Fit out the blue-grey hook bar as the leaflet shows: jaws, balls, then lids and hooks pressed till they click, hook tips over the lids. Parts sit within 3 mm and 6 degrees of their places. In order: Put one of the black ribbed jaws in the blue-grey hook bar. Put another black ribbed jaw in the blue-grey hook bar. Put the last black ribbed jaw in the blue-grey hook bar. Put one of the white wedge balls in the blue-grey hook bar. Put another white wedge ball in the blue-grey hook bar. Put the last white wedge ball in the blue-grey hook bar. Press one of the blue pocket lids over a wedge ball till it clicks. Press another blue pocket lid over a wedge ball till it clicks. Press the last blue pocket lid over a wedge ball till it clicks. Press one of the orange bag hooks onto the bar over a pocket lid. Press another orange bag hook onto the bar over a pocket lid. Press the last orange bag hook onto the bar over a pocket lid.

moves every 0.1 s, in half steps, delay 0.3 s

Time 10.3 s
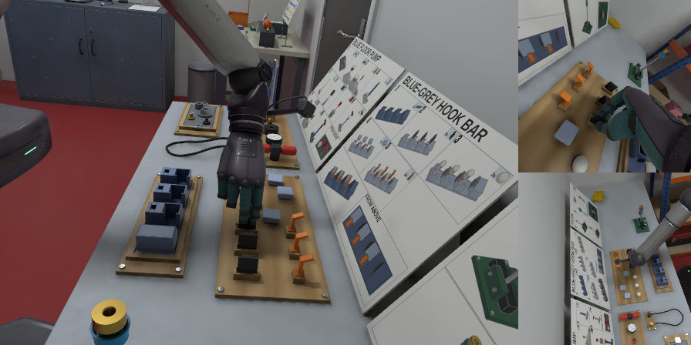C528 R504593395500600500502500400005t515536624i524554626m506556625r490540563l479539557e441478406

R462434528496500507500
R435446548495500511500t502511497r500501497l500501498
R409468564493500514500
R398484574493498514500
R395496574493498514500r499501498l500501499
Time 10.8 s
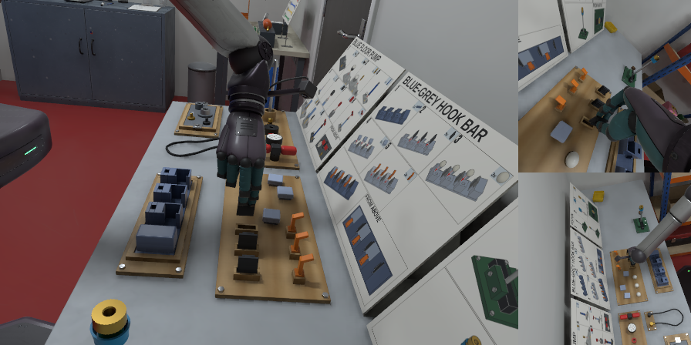C528 R502583396499600499502499400005t515535624i524554626m507556625r490540559l479540554e435473405

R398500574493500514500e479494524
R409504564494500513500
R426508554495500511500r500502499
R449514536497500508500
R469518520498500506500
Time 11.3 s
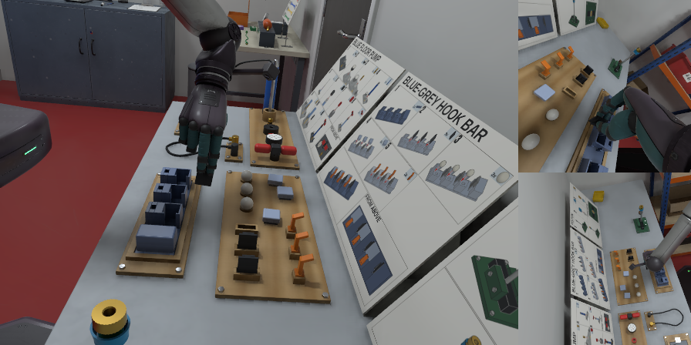C528 R481579411489599494503494400005t515535624i524554626m507556625r490542556l478541552e427469410

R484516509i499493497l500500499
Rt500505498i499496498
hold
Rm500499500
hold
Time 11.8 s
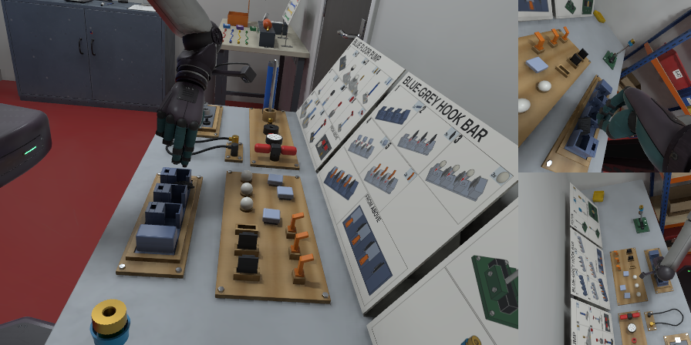C528 R471581419483598491503491400000t516542623i523551625m506552624r490543556l478542551e427470413

Rt500499502i501500501m500498500r500497507l501498507
Rt500496503i502508503
Rt499478505i501524504m499490487r500498506
Rt500469503i497541501m499487468
Rt501463500i494541498m501494457r500500502l500500502
Rt501466496i494529497m501502466r500500502
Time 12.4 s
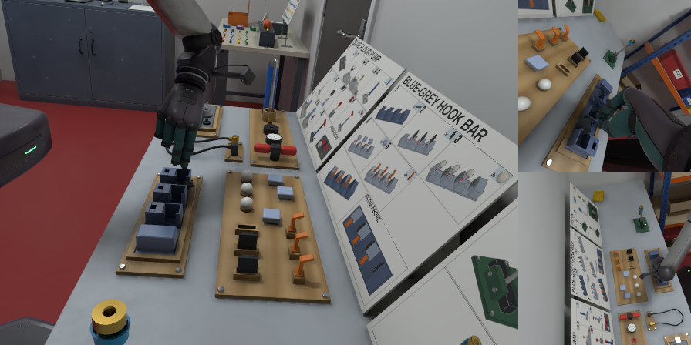C528 R470582419483598491503492400000t515539625i525555627m506550624r490540562l479539557e427470414

Rt500476495i495519495r500500502
Ri496509497r500500502l501500501
Rm500501498
hold
Rt500501501i499499500
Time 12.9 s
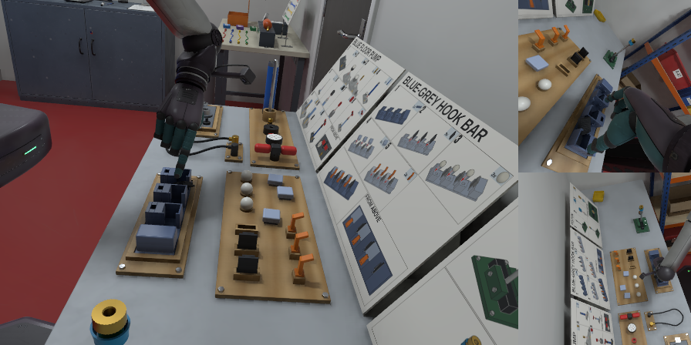C528 R470582419483598491503492400066t515491624i518603625m506543575r490540565l478539559e427470414

R499498497505498503500t500518502i499489502
R501498496513494509500
R504498493521490512500t500513501i500486501
R507498493526486515500t500509500i500489500
R510498492526486515500t500511499i500490499
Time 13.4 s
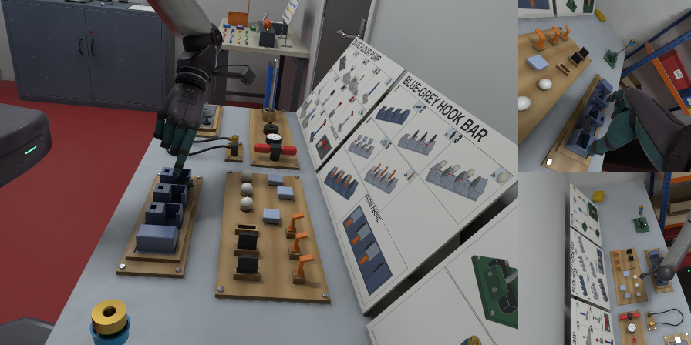C528 R470582419482598492504493400059t515498625i515599625m506544574r490540566l479539560e427470413

R513498492528486516500t500511499i500490499
R516500491526488515500t500510500i500489500
R518500491528486516500t500509500i500487500
R521500490525486517500t500509500i500488500
R521502490527486518500t500509500i500490500
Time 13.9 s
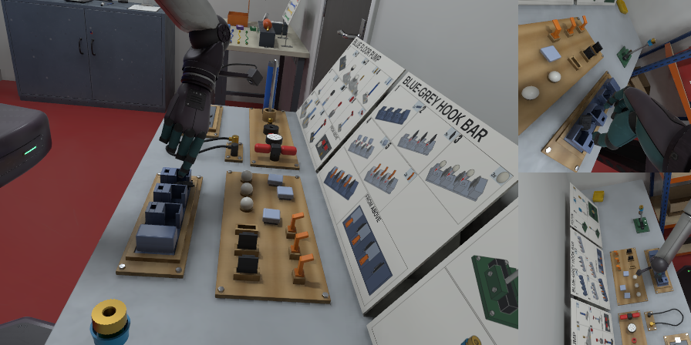C528 R472582418471595508513512402032t515515624i515581625m506544574r490540566l479539560e427467406

R521504490528488516500t500501500i500497500
R523506491528488516500t500506499i501493499m500500498r500500498l500500498
R524508489526488515500t500501500i500498500m500500501r500499500l500499500
R524510492526486515500t500505499i500495499m500500499r500500499l500500499
R520514492526486515500t500498500i500502500m500500501r500500501l500500501
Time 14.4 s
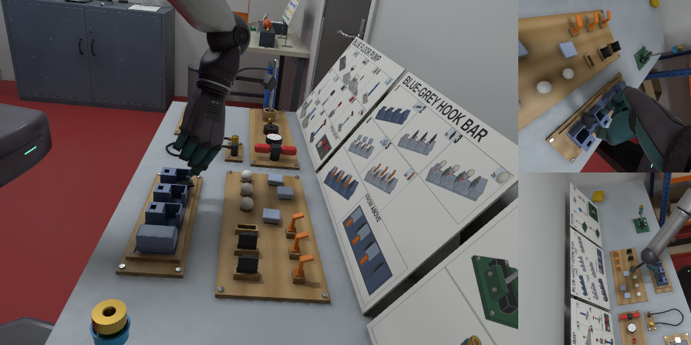C528 R476582417459589521519531407014t515526625i515567625m506543574r490540566l479539560e431468399

R516518494528486516500t500503499i500497499
R511520498528488516500t500499501i500502501
R504522501528488516500t500504500i500497500
R501522503526488515500t501507498i501493498m500500497r500500497l500500497
R496522502526486515500t500499500i500501500m500500501r500500501l501500500
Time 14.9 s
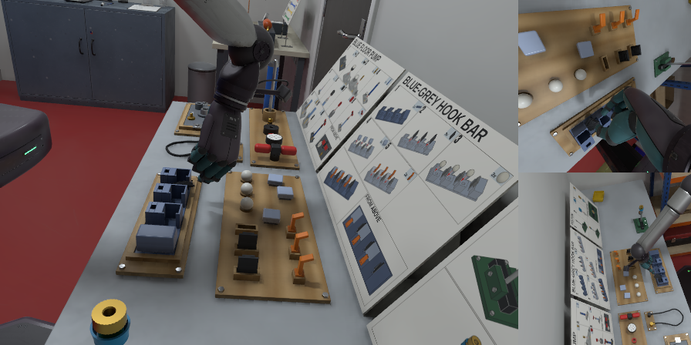C528 R481585416445577534523553418009t515529624i516563624m506543574r490540566l479539559e437472392

R496520502526486515500m500500501r500500501l500500501
R494518501528486516500
R494514501520490513500
R494512501512494508500
R493508503
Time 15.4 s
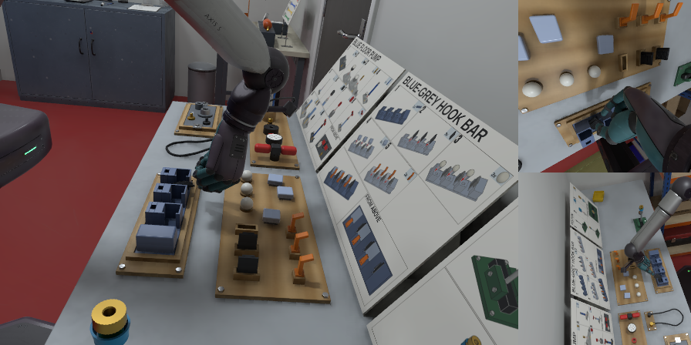C528 R481589417435564541524569431008t515530624i516563625m506543574r490540566l479539559e444478386

hold
hold
hold
hold
R494502498503502499500t500501500
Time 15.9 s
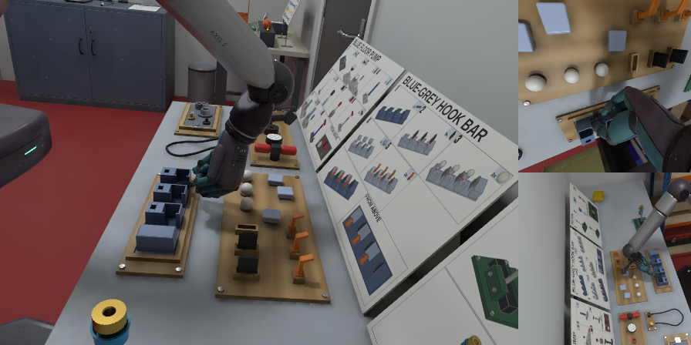C528 R480592418429556543522576439011t515528624i516565625m506543574r490540566l478539560e448482383

R491504499506504499500t500505499i500496499m500500499r500500499l501500499
R487508501t500502500i500499500m499500500r499500500l501500500e502502487
R485508504t500503499i500498499r500500499l500500499
R486508507t501506499i501495499m500500497r500500498l500500498
R487508506t500501500i499500500m501500500r501500500l500499500
R489506505t500503500i500497500m500500499r500500499l500500499
R491504503t499496501i499504501m500500502r500500502l500500501
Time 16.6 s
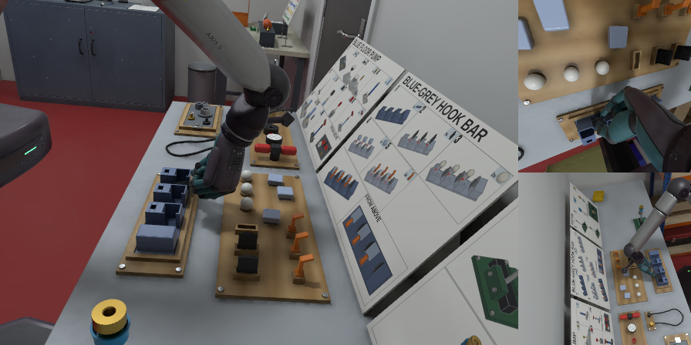C528 R478593418430555546522577440007t515531624i516563625m506543574r490540566l479539559e447481381

R492502502i500502501
hold
R496500499
Ri499500500
hold
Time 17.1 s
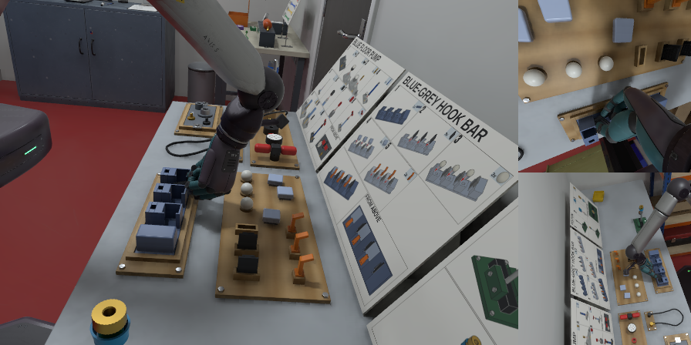C528 R476594420430555546522577440006t515532624i516563625m506543574r490540566l478539559e447481382

hold
Rt500501500i500499500
R496500499t500504500i500495500
hold
Rt500504500i501495500
Rt500504500i501495500
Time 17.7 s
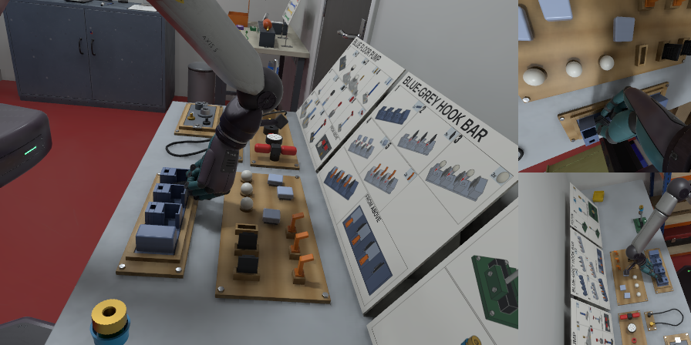C528 R476595420430555546522577440007t515531624i515562625m506543574r490540566l478539559e447481382

Rt500504500i501495500
Rt500501500i500498500
Rt501506498i501494498m500500499r500500499
Rt501511496i501489495m500500497r500500497l501500498
Rt502515494i502487494
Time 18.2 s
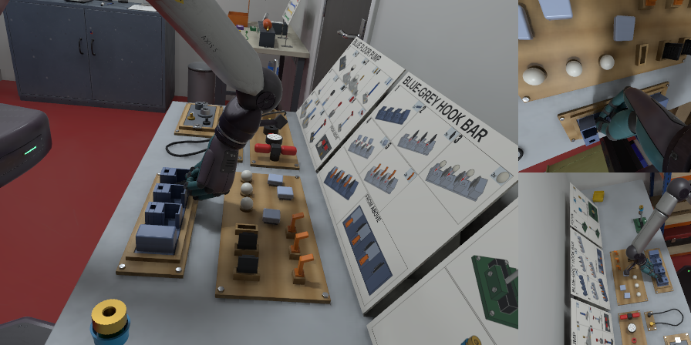C528 R476595420430555546522577440000t515535625i516557626m506543574r490540566l478539559e447481382

Rt502515495i502488495m500500497r500500497l501501497
R498496499t502516495i502488496m500500497r500500497
R498494499m500500497r500500497l501500498
R499488497i502487495m500500497r500500497l500500498
R501484496t502511496i502488495m500500497r500500497l500500498
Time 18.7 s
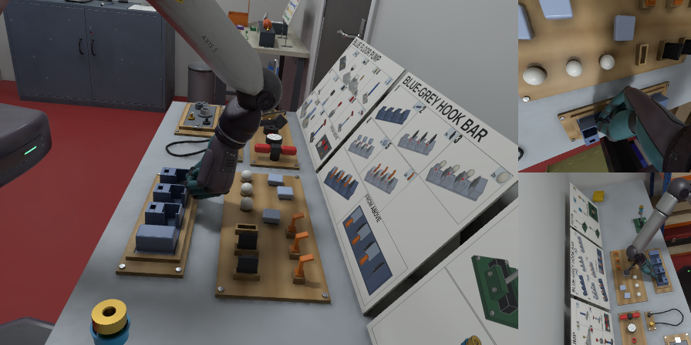C528 R476595420430555546522577440000t515536624i516555625m506544571r490540563l479540557e447481382

R501478496t501506498i501492497m500500497l500500498
R501476496t501505499i501493498m500500497r500501498l500501498
R500472493i501494498m500501498
R500470493498500499500
R500466493488506492500t502507498r499502500
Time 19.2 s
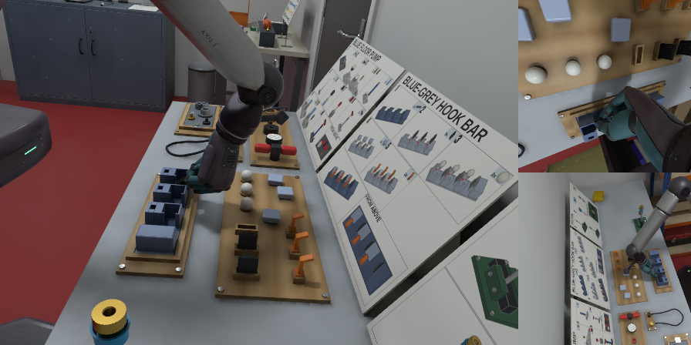C528 R476592420430555546522577440000t515536624i516555625m506544566r490540559l479540553e446480382

R496464495477512484500
R493466496468518479500
R492470497465518477500
R491476499465520477500
R488480499465520477500
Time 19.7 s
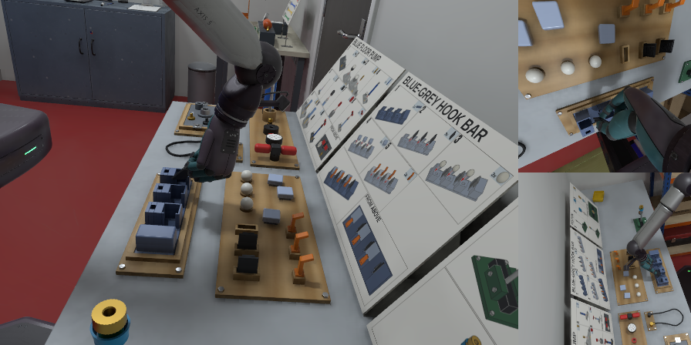C528 R476586418435562544523571433000t515536625i516555625m506545565r490542558l479541552e442475383

R487484501465520474500
R483488503465518474500
R484492506463518476500
R484494506465520477500
R485498504465520477500
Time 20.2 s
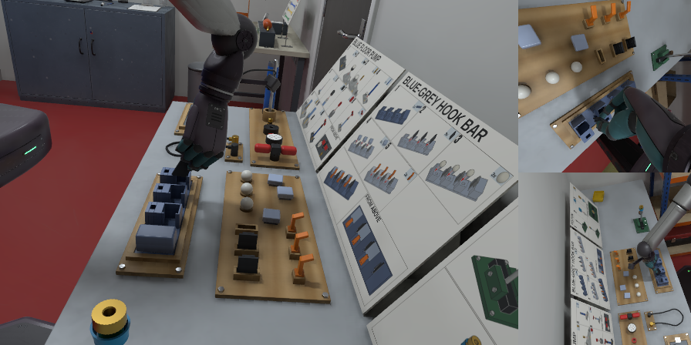C528 R475582418454582533522547414000t515536625i516555625m506545565r490542558l479541552e432468392

R485498504466520475500
R485500504465518474500
R486500507463520476500
R486500507463520476500e502516547
R489500505467518478500e506518545
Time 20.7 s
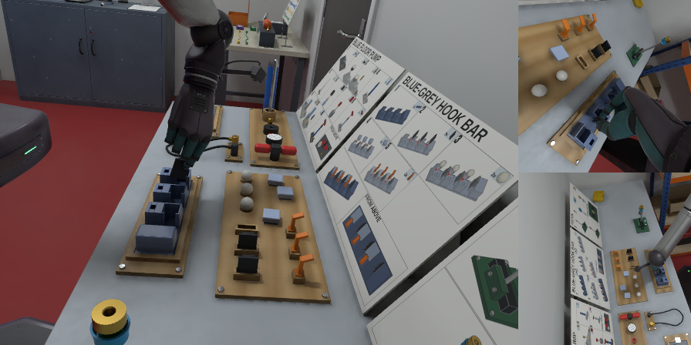C528 R473582419473595515515519403000t515536625i516555625m506545565r490542558l479541552e426466402

R493500503477512484500
hold
hold
hold
R497498498512504501500
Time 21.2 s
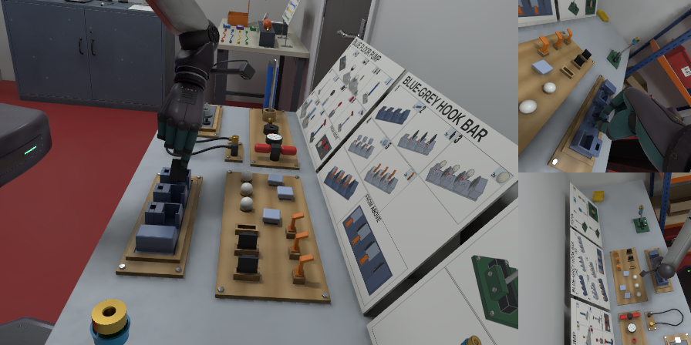C528 R472582419489599494503495400000t515536625i516555625m506545565r490542558l479541552e426468412

R498498496521506502500
R499498494528510504500t500507497m500500501
R500500493530508506500
R501506496521506504500
R499512494
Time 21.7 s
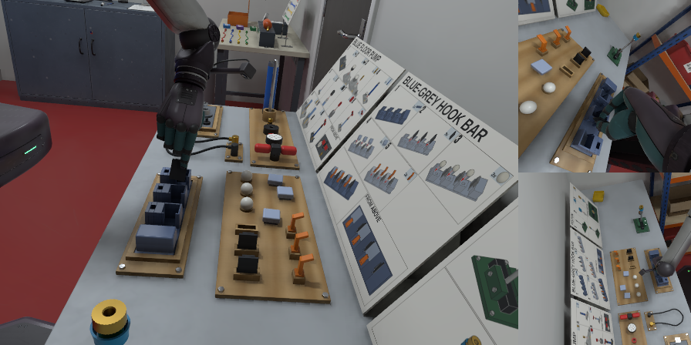C528 R472582419489599501501501400000t515536624i516555625m506545565r490542558l479541552e425467410

R498514489504502501500
R498514482
R498514482
R499516490
R504512498
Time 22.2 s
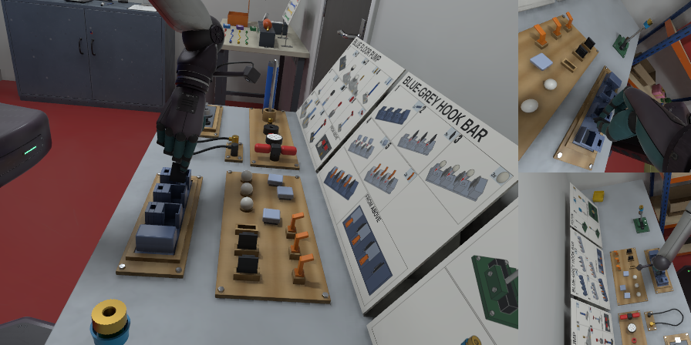C528 R472584418486598513497513401000t515536624i516555625m507545565r490542558l479541552e426466406

R507506500499500497500
R501500498502500489500
R493500496505498482500
R486504496507498478500
R486510496509500479500
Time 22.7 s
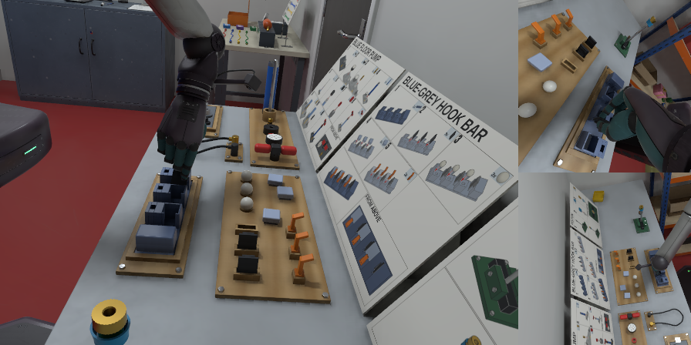C528 R473587417487598513497513401000t515536624i516555625m507545565r490542558l479541552e427467406

R488514497511500483500
R489518495512500486500
R492512494508500491500
hold
hold
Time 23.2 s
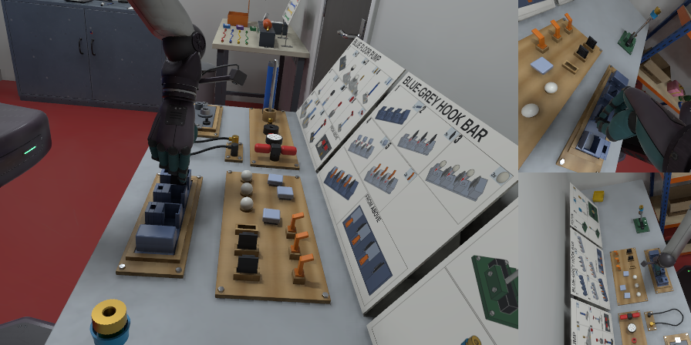C528 R472589417500598519499519402000t515536624i516556625m507545565r490542558l479541552e422464405

hold
Rt501505499i501496499
Rt500502500i500498500
Rt500499500i500501500
Rt500497500i500503500
Rt500495499i499505499
Rt500492500i499509499m500499503r500498503l500499502
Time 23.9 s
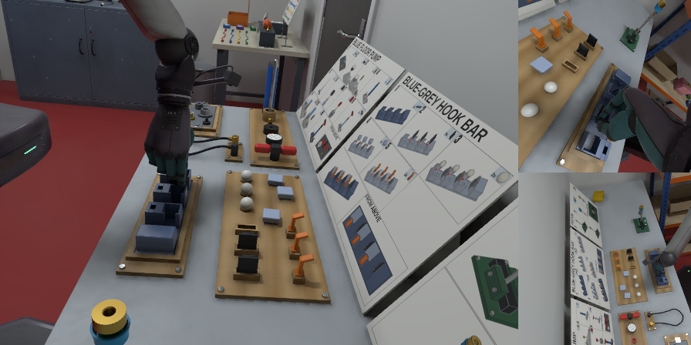C528 R471590416503598522500522402000t515536624i516556626m507545565r490542558l479541552e421463405

Rt500495500i499507500m500499505r500498504
Rm500501504r500499502l500499505
Rm500501503r500500502
Rm500500502r500500502l501500504
R497496501m500500502
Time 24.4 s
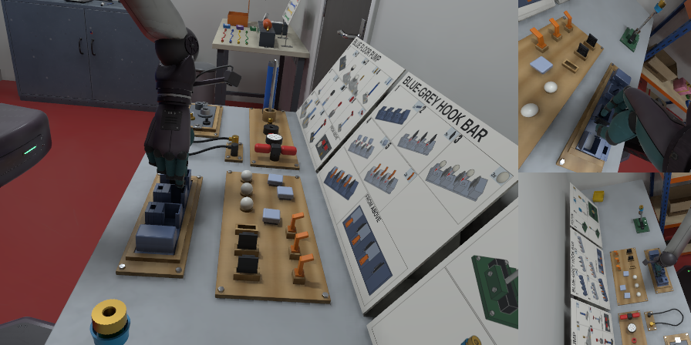C528 R471590416503598522500522402011t515528624i515564625m507544568r490541561l478540554e421463405

R498482499m500500502r500500502
R499466497r500500502l500500501
R507448490r500500502
R515440481m499499501
R523454472
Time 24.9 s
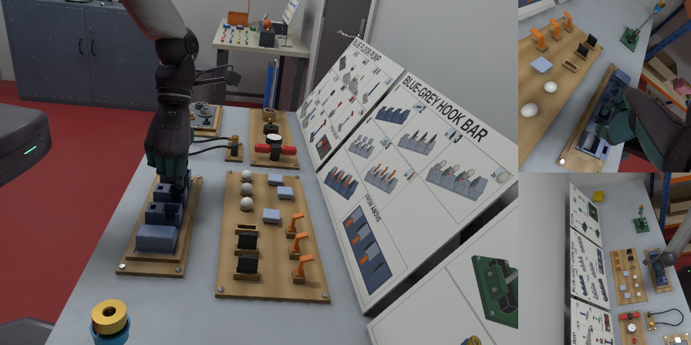C528 R471590416503598521500521402012t515528624i515566625m507544572r490541564l479539559e421463404

R527474467m500499501
R519492475m500500501
R510498485
hold
hold
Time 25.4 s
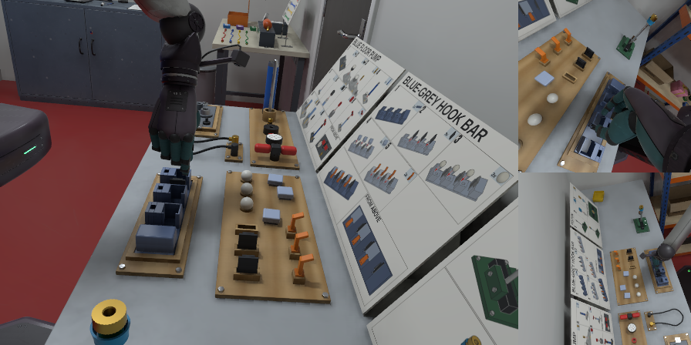C528 R475580413503598522500522402011t515528624i515565625m506544574r490541565l478539560e416460400

hold
Rt500499501i500502501m500500501
Rt500491502i500512502m500501509
Rt500477503i502525502m499514535
Rt500468500i505532499m498537547
Rt501469497i507527497m499553538
Ri507516497m501549517
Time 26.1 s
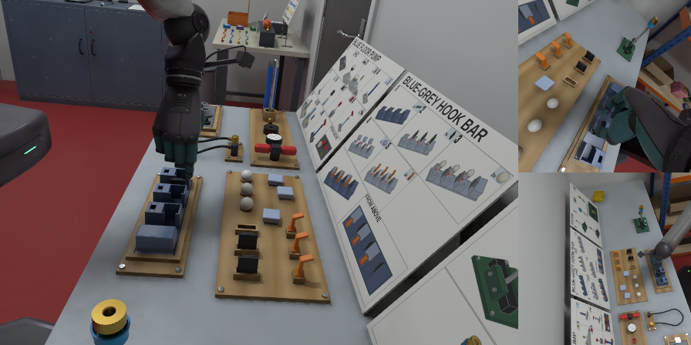C528 R476580411503598522500522402016t515526625i515569627m506543577r490541565l478539560e417460400

Ri504507498
Rt500497499m502513499
hold
Rt500506501i500497501m500498499
R507500490t500517501i500488501m500488500
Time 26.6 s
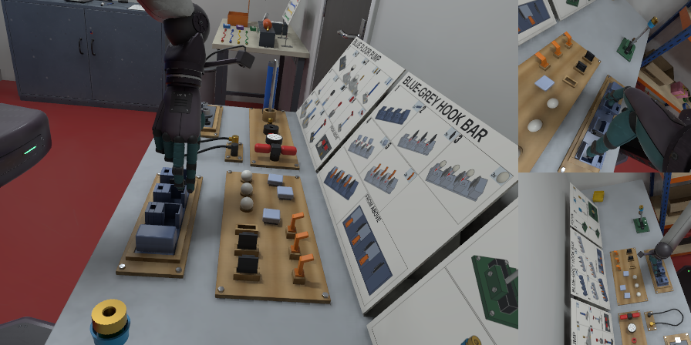C528 R476580411503598522500522402096t515489623i523605625m505602626r490541565l478539560e417460400

R518502481497500501500m500487500
R534504463493500500500t499513500i500488500m500487500
R547506447489498502500t499513500i500489500m500488500
R561508430484498502500t500515500i500488500m500488500
R573508419483498501500t500516500i500489500m500488500
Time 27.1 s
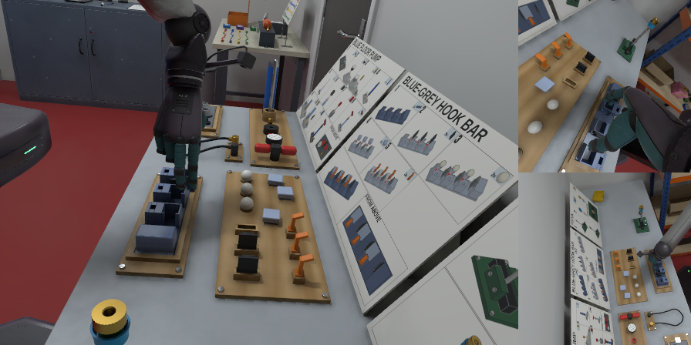C528 R477580410503598521500521402078t516502624i524595626m506596625r490541565l478539560e417460400

R581510415480498501500t500511500i500488500m500488500e558534496
R581510415482498502500t500509500i500488500m500488500
R574510422483498501500t500501500i500488500m500489500
R563510431486500500500t500502500i500494500m500495500
R543512450488500499500t500499500i500499500m500501500
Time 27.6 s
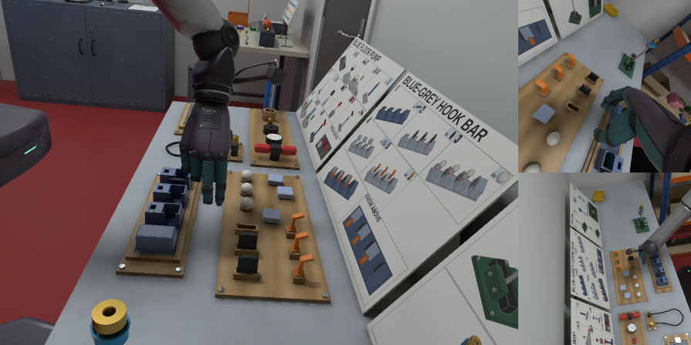C528 R489582397502599512501512401044t515520624i524580625m506579625r490541565l478539560e427465400

R528512466t500505499i500498499m500499499
R512510482496500499500t500501500i500499500m500499500
R506504492t501505499i500496499m500496499l501500499
Rt501509498i499494499m500495499r500500497l501500497
Rt501500500i500499500m500501500r500500501l500499500
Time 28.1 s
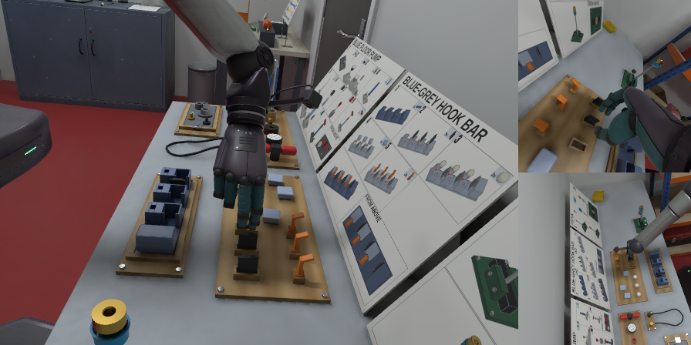C528 R503585382500600501501501400028t515526624i524568625m506569625r490541565l478539560e436472399

Rt500503499i500499500m500499500r501500500l500499500
Rt499495501i501503501m500501501r500500502l500500502
R498512499t499497501
R497526501
R497538501
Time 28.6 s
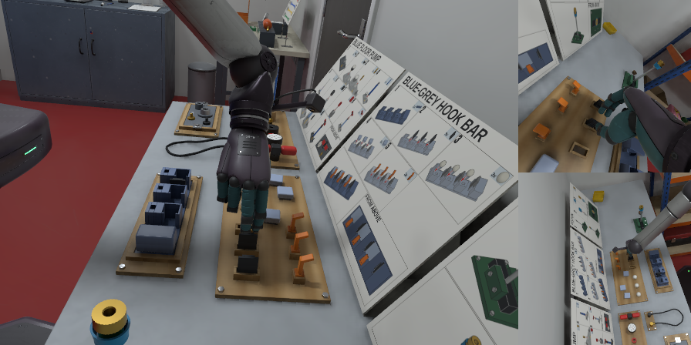C528 R504586381500600500501500400019t516531623i523564625m506566624r490540565l479539559e437473399

R498536499
R497526498
R497516498
hold
hold
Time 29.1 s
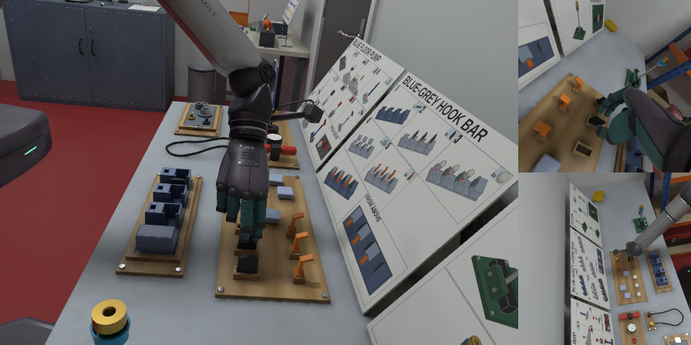C528 R504591381500600500501500400023t515528624i524566625m506566625r490540566l479539560e440476400

hold
Rt500504500i500496500m500497500
Rt500505500i500495500m500496500
Rt500505500i500494500m500496500
Rt500504500i500494500m500495500
Rt500504500i500494500m500495500
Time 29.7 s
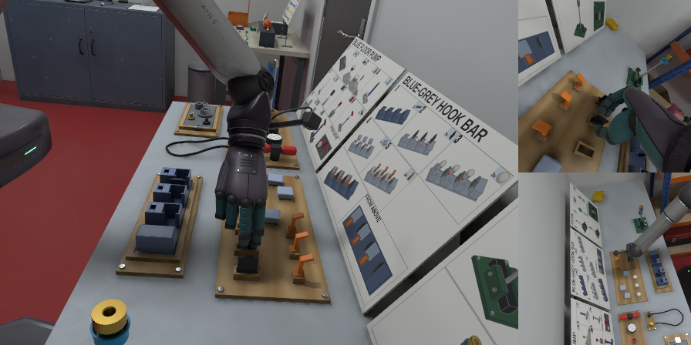C528 R504593381500600500501500400022t515528624i524565626m506565625r490540566l479539560e441477401

Rt500504500i500494500m500495500
Rt500504500i500494500m500495500
Rt500499500i499499500m500495500
Rt500505498i499497498m500499499
Rt501510497i499496498m500498498r500500497l500500498
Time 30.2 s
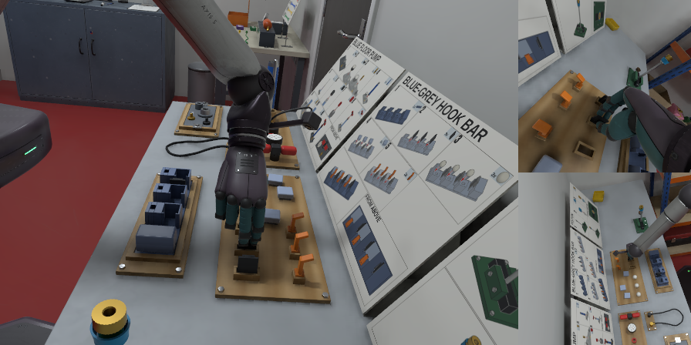C528 R504593381500600500501500400007t515535625i524556626m506558625r490540566l479539560e441477401

R498498499t501513496i499495498l501500497
R498488499m500497498r500500497
R498476499t501510497i498494498m499495498r500500497l501501497
R497454501499500502500r500500497
R491436503l500500498
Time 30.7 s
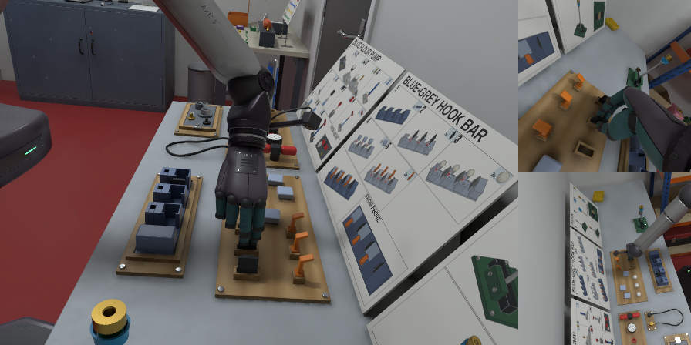C528 R504593381500600500501500400005t515536624i524555626m507557625r490540564l479539558e441477401

R468432519498498506500r500500497l500500498
R440442539496498509500
R413462558493498514500m500496498r500501497l500501498e453468512
R401480566492500516500
R395494567492500516500
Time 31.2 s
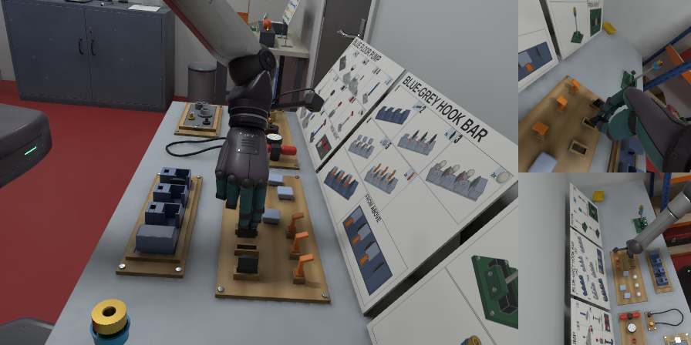C528 R503584382499600499501499400005t515536624i524555626m506556625r490540560l479540554e436472400

R396500565493500514500r500501499l500501498
R407502560494500513500
R420506552495500511500
R443512534496500509500r499501499
R465518520
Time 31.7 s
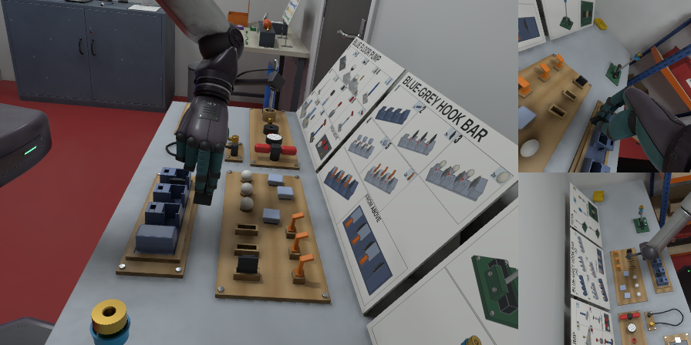C528 R483579395489599494503494400005t515536624i524555626m506556625r490541557l478541552e427466404

R483516508
hold
hold
hold
R498506499497506498500
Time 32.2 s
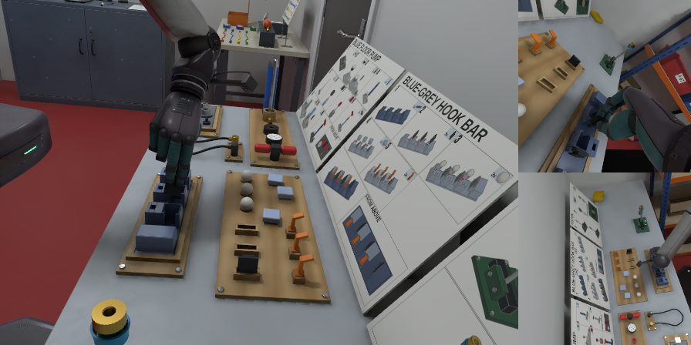C528 R471582403483598491503491400005t515536624i524555626m506556625r490543556l478542551e425466408

R499514497492510494500
R500516493492510494500
R501514488495506497500
R499514487
R498514492
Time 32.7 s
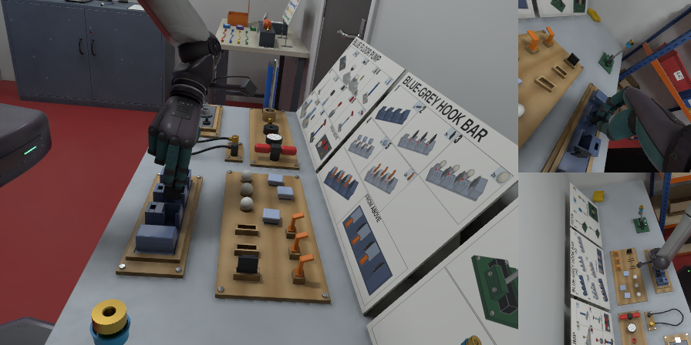C528 R471584403484598489500489401005t515536624i524555626m506556625r489543556l478542551e426467409

R502512497
R506506499501500498500
R502502497504500491500
R493502496505500482500
R486506496508500477500
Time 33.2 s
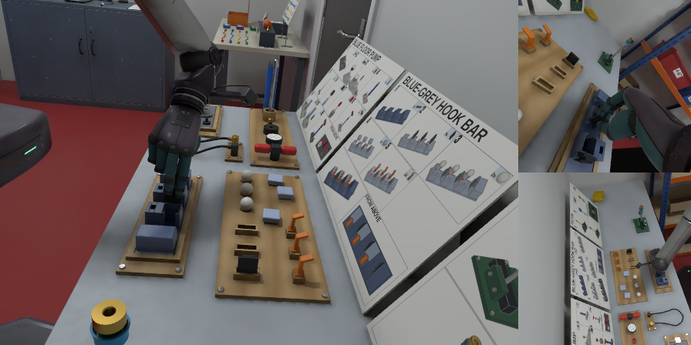C528 R471587401485598488498487401005t515536624i524555626m506556625r489543556l478542551e428469410

R486510496510500478500
R488516497511500483500
R491518496512500486500
R492514497
hold
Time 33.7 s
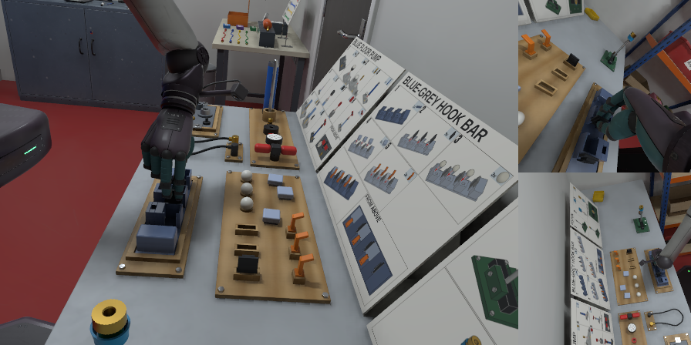C528 R471588401497600493496493400005t515536624i524555626m506556625r489543556l478542551e425467410

hold
hold
Rt501505499i500497499m500498499
Rt500501500i500499500m500499500
R496498499t500498500i500502500m500502500
Rt500496500i500505500m500505500
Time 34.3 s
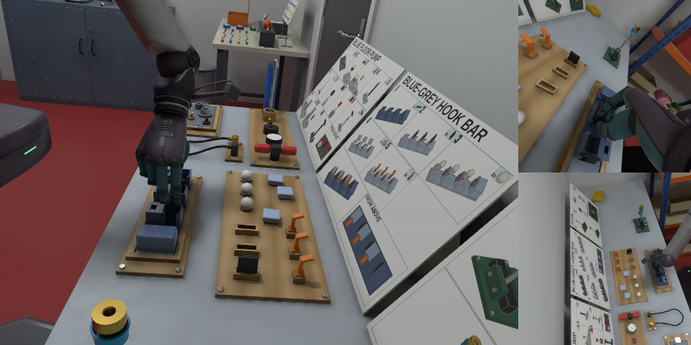C528 R470591401502600497496497400005t515536624i524555626m506556625r489543556l478542551e424466409

Rt500492499i500512500m500510500r500499502l500499501
Ri500510500r501497503l501498505
Rt500496500i500506500m500505501r500498506l500499504
Rm500501501r500499504l501498504
Rr500500503l501499504
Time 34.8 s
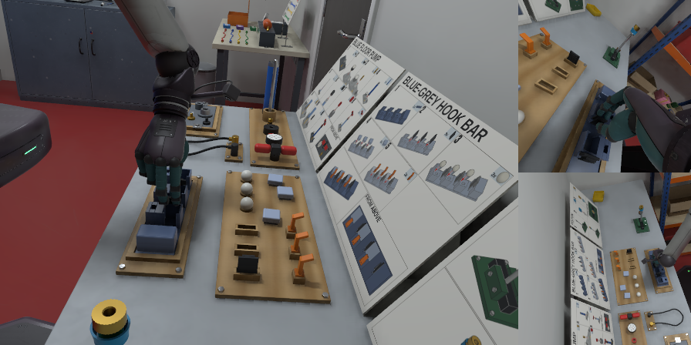C528 R470591401502600497496497400015t515531624i524560626m506561624r490542556l478541551e424466409

Rt501501500r500500502l501499504
R499492497i500499500r500500502
R499478497r500500502
R512466486502498501500r500500502
R531464468r500500502l500500501
